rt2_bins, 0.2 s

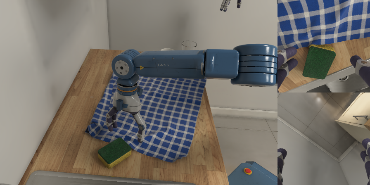R 693 -256 227, -2 7 -100, 5 100 7, 126, tips 0 -75 146, 12 74 147, -12 74 147. L 424 711 75, -11 12 -99, -96 -27 7, 93, tips 0 56 145, 12 -54 146, -12 -54 147. Camera -14 1048 646, 60 -53 -60, -65 -76 2

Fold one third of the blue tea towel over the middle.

0 128 128 128 128 128 128 0 128 128 128 128 128 128 128 128 128 126 140 128 137 124 104 66 128 128 128 128 128 128 128 128 128
